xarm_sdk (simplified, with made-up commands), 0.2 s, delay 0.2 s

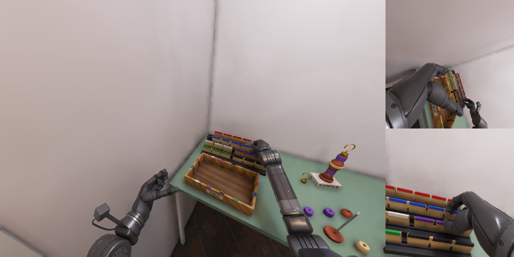R 539 -571 987, 59 -8 -80, 47 -78 42, 20, tips 15 29 124, 24 64 125, 6 65 125, -10 40 66, -21 39 59. L 392 -48 1099, 24 -96 13, -94 -20 27, 96, tips 15 12 123, 21 -106 124, 4 -106 125, -13 -107 122, -28 -104 102. Base. Camera 77 -32 1489, 82 -28 -50, -32 -95 0
right.set_servo_cartesian([539.4, -570.8, 987.1, 152.3, -24.9, 43.4])
right.set_gripper_position(178)
right.move_thumb(15.2, 29.2, 124.0)
right.move_index(23.8, 64.1, 125.1)
right.move_middle(6.0, 64.6, 124.9)
right.move_ring(-10.1, 40.0, 65.8)
right.move_little(-21.1, 39.4, 59.5)
left.set_servo_cartesian([391.5, -48.2, 1098.7, 64.2, -72.8, 38.9])
left.set_gripper_position(850)
left.move_thumb(15.1, 12.0, 123.1)
left.move_index(21.1, -105.7, 124.2)
left.move_middle(4.0, -106.2, 125.3)
left.move_ring(-12.6, -106.9, 121.5)
left.move_little(-28.2, -104.4, 102.2)
base.move(0.0, 0.0, 0.0)

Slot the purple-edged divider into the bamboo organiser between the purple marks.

right.set_servo_cartesian([541.6, -572.5, 980.1, 152.2, -25.0, 43.4])
right.set_gripper_position(177)
right.move_thumb(15.2, 29.9, 124.2)
right.move_index(23.8, 64.3, 125.2)
right.move_middle(6.0, 63.9, 125.0)
right.move_ring(-10.2, 40.8, 65.8)
right.move_little(-21.5, 39.4, 59.6)
left.set_servo_cartesian([391.7, -47.6, 1098.7, 64.0, -72.9, 39.1])
